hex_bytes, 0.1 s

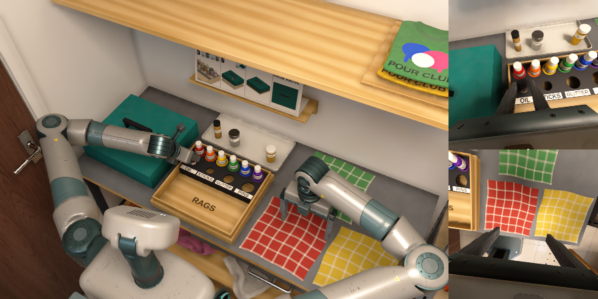R 161 1209 700, 0 100 0, 86 0 -51, 128. L -210 1319 1075, 29 82 49, 86 0 -51, 35. Base. Camera 1404, -5 77 64, 100 7 0

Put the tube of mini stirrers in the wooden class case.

8008008008008008000008397FF782800800800BA0800800800
